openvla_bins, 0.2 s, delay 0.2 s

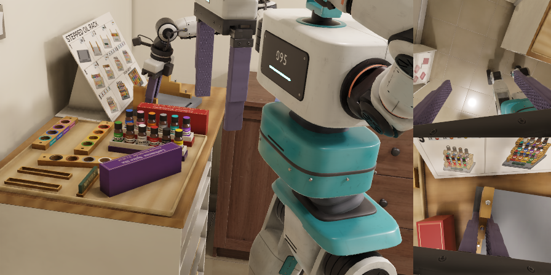R -186 -107 1656, -25 85 46, 36 -36 86, 13. L 15 -50 759, -6 91 41, -31 -41 86, 128. Base. Camera 631, 6 -91 -41

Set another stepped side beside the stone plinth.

128 128 128 128 128 128 57 128 128 128 128 128 128 255 128 128 128
